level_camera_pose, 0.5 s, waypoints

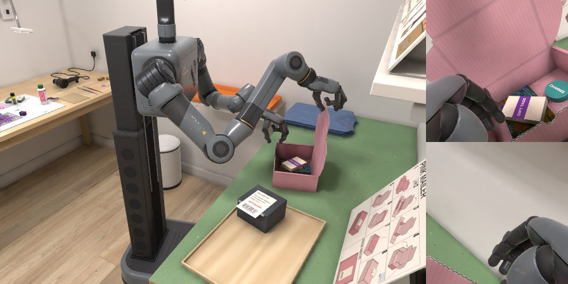R 401 421 1015, 29 94 15, 94 -26 -20, 26, tips 16 25 124, 25 68 125, 6 68 124, -13 40 67. L 262 634 1165, 10 98 -16, -97 14 21, 30, tips 17 -23 124, 26 -70 125, 6 -70 125, -13 -40 67. Base. Camera 741, 0 49 87, 100 -1 0
R600605504529594515594474480026t500500500i500500500m500500500r500500500 L565659541510598484403514521030t500500500i500500500m500500500r500500500 B500500500

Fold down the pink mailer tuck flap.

R601612503529594515594474480026t501499499i500500499 L566667540510598484403514521030
